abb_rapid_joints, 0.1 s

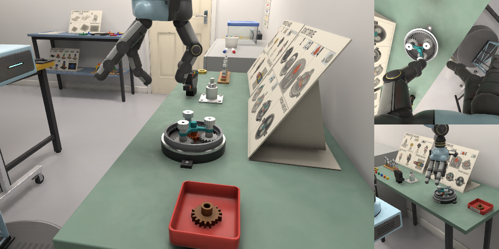R joints -59 36 -69 121 41 53 126, 586 19 184, 0 0 -100, -94 -33 0, 49, tips 0 -37 176, 30 124 158, 0 35 178, -30 123 159. Torso joints 471. Camera 681 -533 313, -7 91 -40, 100 8 1
MoveAbsJ [-58.7,35.5,-69.1,121.1,41.4,53.0,126.4], vmax, fine, tool0;
g_MoveTo 48.9;
Set_thumb [0.0,-37.1,175.6];
Set_index [30.3,123.9,157.6];
Set_middle [0.0,35.1,177.8];
Set_ring [-30.3,122.5,159.0];
Set_torso [470.9];

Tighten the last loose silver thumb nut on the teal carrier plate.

MoveAbsJ [-60.2,34.7,-70.6,121.3,40.0,53.8,127.4], vmax, fine, tool0;
g_MoveTo 49.9;
Set_thumb [0.0,-37.1,175.8];
Set_index [30.3,124.0,157.5];
Set_middle [0.0,35.0,177.9];
Set_ring [-30.3,125.5,156.0];
